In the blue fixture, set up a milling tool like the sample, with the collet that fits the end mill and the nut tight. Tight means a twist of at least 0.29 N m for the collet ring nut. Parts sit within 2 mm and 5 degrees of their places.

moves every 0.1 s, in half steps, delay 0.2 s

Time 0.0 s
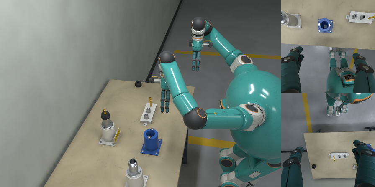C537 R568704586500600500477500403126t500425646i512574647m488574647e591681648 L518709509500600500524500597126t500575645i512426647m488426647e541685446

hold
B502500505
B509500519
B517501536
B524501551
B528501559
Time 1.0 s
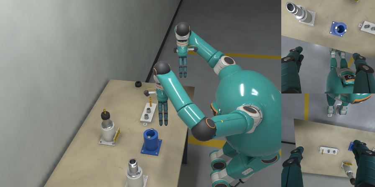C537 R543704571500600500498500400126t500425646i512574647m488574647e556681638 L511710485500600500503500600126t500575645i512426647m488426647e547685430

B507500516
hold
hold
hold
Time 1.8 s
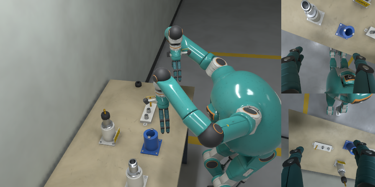C537 R535704564500600500507500400126t500425646i512574647m488574647e538681629 L510710475500600500495500600126t500575645i512426647m488426647e551685422

hold
hold
E495498
E475492
E450484
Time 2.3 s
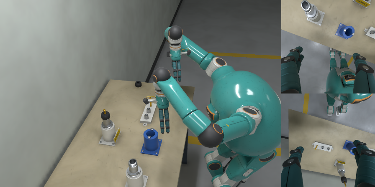C537 R535704564500600500507500400126t500425646i512574647m488574647e538681629 L510709475500600500495500600126t500575645i512426647m488426647e551685422

E433478
E437479
E458487
hold
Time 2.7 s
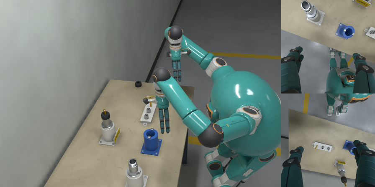C537 R535704564500600500507500400126t500425646i512574647m488574647e538681629 L510709475500600500495500600126t500575645i512426647m488426647e551685422

hold
hold
hold
hold
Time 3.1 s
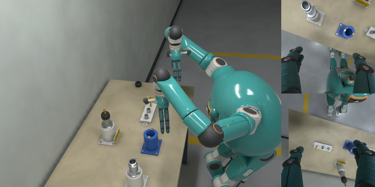C537 R535704564500600500507500400126t500425646i512574647m488574647e538681629 L510709475500600500495500600126t500575645i512426647m488426647e551685422

hold
R492510502500498500500t500506500i500494500m500494500 L494502496t500494500i500506500m500506500
R482522506500494500500t500512500i500488500m500488500e504506512 L486504488t500488500i500512500m500512500e504496498
R468540511500486500500t500511500i500489500m500489500e512506522 L474510479t500489500i500511500m500511500e508492498
R456558515500480500500t500509499i500490499m500490499e517510528 L463514471t500491500i500511500m500511500e508490498
R444572519500478500500t500507500i500489500m500489500e515514530 L451520461t500493500i500511500m500511500e506492500
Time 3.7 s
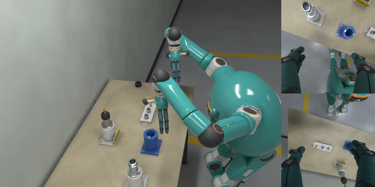C537 R533706564500600500509500400118t500432646i512567647m488567647e538682631 L509710474500600500495500600118t500569646i512433647m488433647e551684421

R438576519500476502500t500506500i500489500m500489500e505524524 L443520455t500494500i500511500m500511500e504490502
R438580519500474502500t500506500i500488500m500488500e494540518 L439526453t500494500i500511500m500511500e494502504
R440584519500474500500t500507500i500489500m500489500e490544516 L439528453t500494500i500511500m500511500e486512506
R440584521500474500500t500507500i500489500m500489500 L441532453t500493500i500504500m500504500
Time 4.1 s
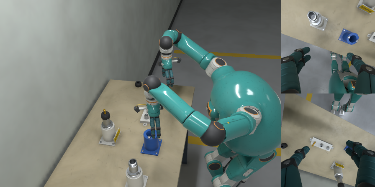C537 R521720568500600500525500403094t500442646i512553647m488553647e541686636 L499714466501600501494500600094t500558646i512447647m488447647e553682421

R442582519500474502500t500508500i500488500m500488500 L443532453t500492500i500504500m500504500
R444586519500474502500t500509500i500488500m500488500 L443538455t500491500i500504500m500504500
R446586517500474500500t500509500i500490500m500490500 L445542457t500501500i500502500m500502500
R448588517500474500500t500509500i500495500m500495500 L453550463t500491499i500510499m500510499
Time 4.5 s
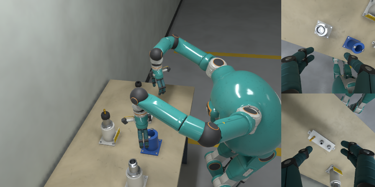C537 R508739572500600500544500410072t500451646i512539647m488539647e538696639 L485721455501600501495499600077t500550646i512455647m488455647e549686423

R454588515500474502500t500511500i500496500m500496500e490534498 L461552469t500497500i500501500m500501500
R464584513500480502500t500504500i500499500m500499500e492538500 L476548481
R474572509500486502500t500507499i500493499m500493499e492542500 L490538492t500499500i500497500m500497500
R486550504500492502500t500504500i500499500m500499500 L496522498t500499500
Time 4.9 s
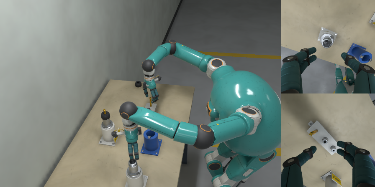C537 R497759576501600500561500421051t500462646i512530647m488530647e536705639 L475731447500600500495500600063t500542646i512462646m488462646e544691426

R496530502t500507499i500495499m500495499 L500514498
R500514500t500503500i500502500m500502500
R502506500500500500500t500501500 L500502500
hold
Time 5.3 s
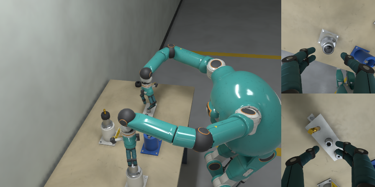C537 R493770577500600500566500425041t500469645i512527646m488527646e535712639 L473737446500600500495500600066t500542646i512459647m488459647e544694425

R500500500
hold
hold
L500508502t500495500i500505500m500505500
L498520502
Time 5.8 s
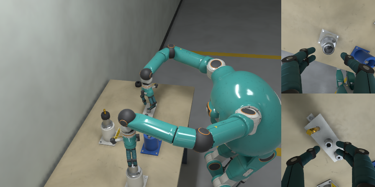C537 R493771577500600500566500425041t500470645i512528646m488528646e535712639 L473737446500600500494500600066t500542646i512459647m488459647e544694425

L496538502t500495500i500505500m500505500
L496554502t500495500i500505500m500505500
L498560500t500495500i500505500m500505500e498518492
L498556500t500495500i500505500m500505500e502514492
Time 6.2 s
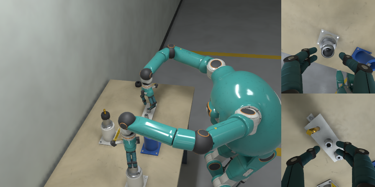C537 R493771577500600500566500425041t500470645i512528646m488528646e535712639 L473744446500600500495500600056t500537646i512464647m488464647e543696424

L500542500t500494500i500505500m500505500
L500528500t500494500i500505500m500505500
L500512500t500494500i500505500m500505500
L500504500t500494500i500505500m500505500
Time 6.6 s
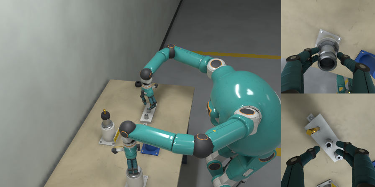C537 R493771577500600500566500425041t500470645i512528646m488528646e535712639 L473754446500600500494500600043t500530646i512470647m488470647e543700422

Lt500494500i500505500m500505500
Lt500499499i500505500m500501500
Lt500492498i500504499m500505499
Lt500481493i500512496m500513496
Lt500471488i500520493m500521493
Lt500470486i500522492m500522492
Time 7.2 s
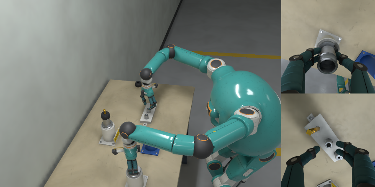C537 R493771577500600500566500425041t500470645i512528646m488528646e535712639 L472755446500600500494500600033t500525646i512475647m488475647e543701422

L500498500i500523492m500522492
L500492500498502500500
L500480500498506500500
L500458500500510500500
L500436500502516502500
L500412502502520502500
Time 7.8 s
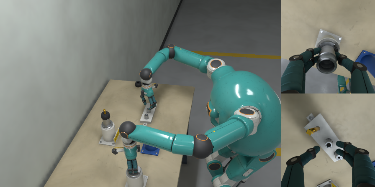C537 R493771577500600500566500425041t500470645i512528646m488528646e535712639 L473755446501600499497501600031t500523645i512475647m488476646e543700422

L502404504500524500500
L502414508500522500500
L504432512500520500500
L511442530500520500500
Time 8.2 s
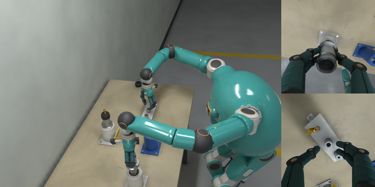C537 R493771577500600500566500425041t500470645i512528646m488528646e535712639 L472739446500600500511500599030t500523645i512475647m488476646e543694425

L519448550498522500500
L528454573498526500500
L532458589500528500500
L534466599500530500500
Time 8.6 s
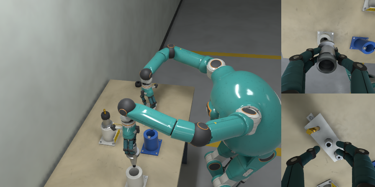C537 R493771577500600500566500425041t500470645i512528646m488528646e535712639 L474727452500600500527500596030t500523645i512475647m488476646e542690429

L534472599500532500500e499472528
L536480601502532500500e499466532
L536484601502530500500e493474536
L536492601500532500500e485488540
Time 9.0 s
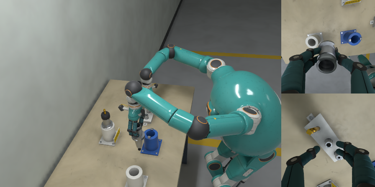C537 R493771577500600500566500425041t500470645i512528646m488528646e535712639 L482720473500600499548501587030t500523645i512475647m488476646e541685434

L534498599500532500500e483494542
L530510587500528498500e485498538
L526516571500522500500e487500532
L517528548502516500500e488508518
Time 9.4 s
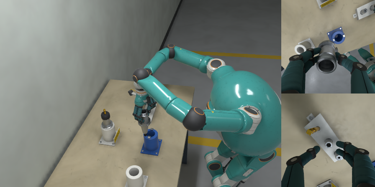C537 R493771577500600500566500425041t500470645i512528646m488528646e535712639 L489720495500600500568500573030t500523645i512475647m488476646e539682442

L511534526e492516502
L504526510500502500500e496510498
L502514504t500472488i500524491e500506496
L502504502e500500500
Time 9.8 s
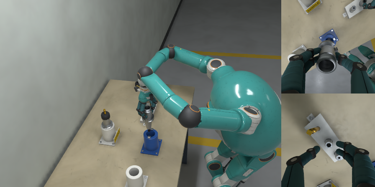C537 R493771577500600500566500425041t500470645i512528646m488528646e535712639 L494727507500600500577500564030t500523645i512475647m488476646e536684447

hold
L500492498
hold
hold
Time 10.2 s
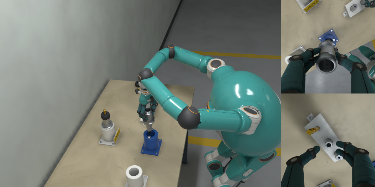C537 R493771577500600500566500425041t500470645i512528646m488528646e535712639 L494730507500600500577500564030t500523645i512475647m488476646e535685447

hold
hold
hold
hold
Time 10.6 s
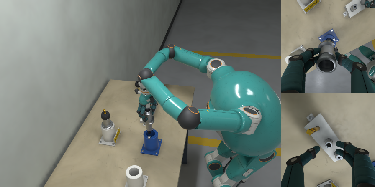C537 R493771577500600500566500425041t500470645i512528646m488528646e535712639 L494730507500600500577500564030t500523645i512475647m488476646e535685446

L502492502
hold
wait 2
L504502500
L506514502
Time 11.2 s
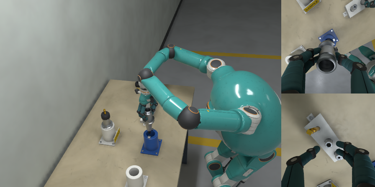C537 R493771577500600500566500425041t500470645i512528646m488528646e535712639 L494730507500600500577500564030t500523645i512475647m488476646e535685447

L508530504498500500500
L508544504496500502500
L508554504
L504554502498500500500
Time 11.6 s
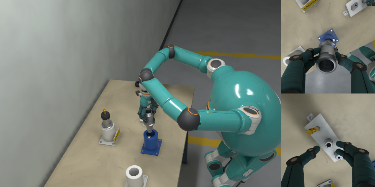C537 R493771577500600500566500425041t500470645i512528646m488528646e535712639 L495735508500600499577500564030t500523645i512475647m488476646e535686446

L502548500
L502538500
L502526502e498508498
L500514502e500504498
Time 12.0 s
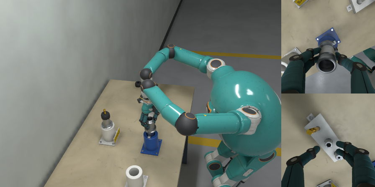C537 R493771577500600500566500425041t500470645i512528646m488528646e535712639 L495748508500600497577502564030t500523645i512475647m488476646e533692445

L500510500e498504500
L502508500e500504498
L502506502
L502508500
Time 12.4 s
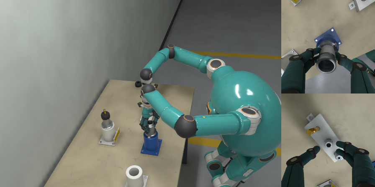C537 R493771577500600500566500425041t500470645i512528646m488528646e535712639 L495754508500600497577502564030t500523645i512475647m488476646e532694444

hold
hold
hold
R500504500t500505500i500495500m500495500 L502504500t500486495i500513496m500511497
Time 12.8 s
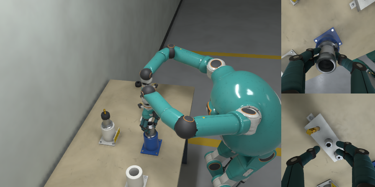C537 R493771577500600500566500425041t500470645i512528646m488528646e535712639 L495755508500600497577502564030t500523645i512475647m488476646e532695444

R500512500 L502502500t500500501i500501500m500501500
R498522500t500505500i500495500m500495500 L502494500t500501500i500499500m500499500
R498526500t500505500i500495500m500495500 L502484500t500503500i500498500m500498500
R500522500t500505500i500495500m500495500 L500466502t500503500i500497500m500497500
R500514500t500505500i500495500m500495500 L500450502t500509500i500493500m500493500
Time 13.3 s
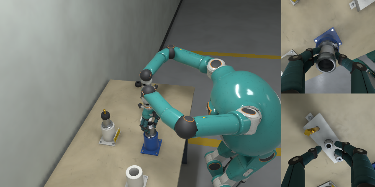C537 R493774577500600500566500425032t500475645i512524646m488524646e534713639 L496755508500600497577502564034t500525646i512473647m488474647e532695444

R500508500t500505500i500495500m500495500 L502444500t500517499i500485499m500483499
Rt500505500i500495500m500495500 L500448500t500516500m500483500
Rt500505500i500495500m500501500 L500462500i500492500m500491500e506476508
Rt500502499i500499499m500498499 L500476500t500504500m500498500
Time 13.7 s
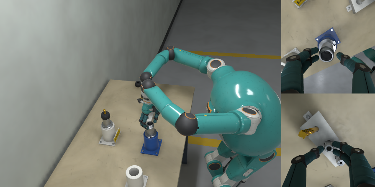C537 R493777577500600500566500425020t500481645i512518646m488519647e534715639 L496745508500600497577502564052t500534646i512465647m488465647e533691445

Rt500507497i500495498m500494498 Lm500501500
Rt500509496i500493497m500492497
Rt500508497
Rt500508497 L500498500
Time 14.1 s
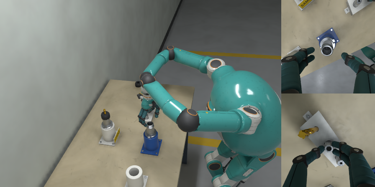C537 R493777577500600500566500425018t500483645i512517646m488518646e534715639 L496739508500600497577502564070t500544646i512457647m488456647e534688446

Rm500493498
hold
R500492500 L502496494
R500480500 L506488486
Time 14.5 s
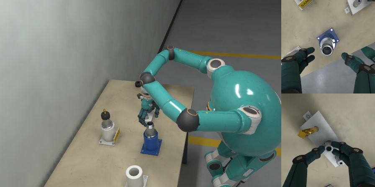C537 R493777577500600500566500425016t500483645i512516646m488517646e534715639 L496739508500600497577502564070t500544646i512457647m488457647e534687446

R500460492500498500500 L515478466
R499438476500494500500t500503499 L527474439
R499424456500492500500t500502500i500498500m500498500 L536472417502500500500
R501426438500490500500t500494503i500504502m500504502 L540474409
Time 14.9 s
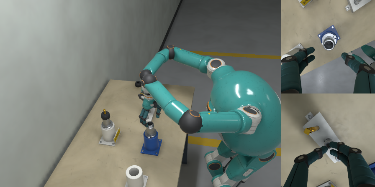C537 R493771576500600500567500426003t500490642i512511644m488511644e534713639 L498736503500600497577502564070t500544646i512457647m488457647e536686442

R501454454t500499503i500500502m500500502 L527486441
Ri500499502m500499502 L508496482
Rt500503501i500497501m500497501
Rt500504500i500496500m500496500
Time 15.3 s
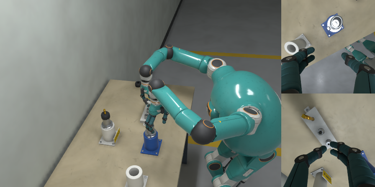C537 R493759565500600500571500430007t500488645i512512646m488512646e529708631 L505732488499600499577502564070t500544646i512457647m488457647e545686427

Rt500505500i500495500m500495500
Rt500499500i500501500m500501500
R500504510t500487500i500511500m500511500
R501512524t500479500i500520500m500520500
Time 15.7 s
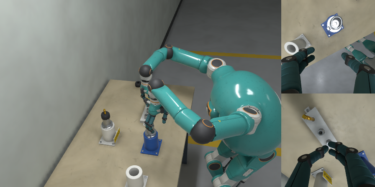C537 R493759566500600500571500430000t500493645i512507647m488508647e529708631 L504731488500600498577502564070t500544646i512457647m488457647e545686428

R501528538t500481500i500518500m500518500
R499546550i500512500
R499548542
R500538520
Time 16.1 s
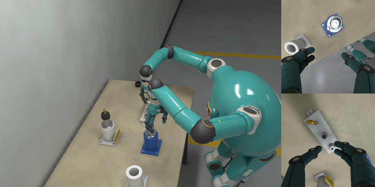C537 R493763572500600500571500430036t500473646i512526647m488526647e532710635 L504731488500600498577502564070t500544646i512457647m488457647e545686428

R500522504
R500510500
R500504500
hold
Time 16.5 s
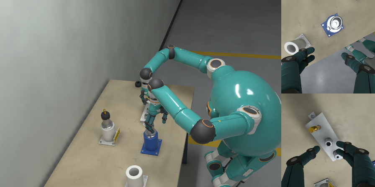C537 R493770576500600500571500429042t500470646i512529647m488529647e534713639 L504731488500600498577502564070t500544646i512457647m488457647e545686428

hold
R500506500t500502500i500498500m500498500
R500514500t500505500i500495500m500495500
R500524502t500505500i500495500m500495500
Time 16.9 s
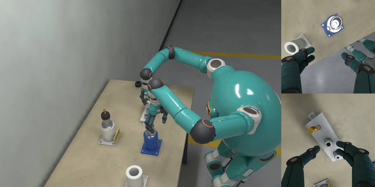C537 R493771576500600500571500430042t500470646i512529647m488529647e534713639 L504731488500600498577502564070t500544646i512457647m488457647e545686428

R500530502t500505500i500495500m500495500
R500528500t500505500i500495500m500495500
R500518500t500505500i500495500m500495500
Rt500505500i500495500m500495500
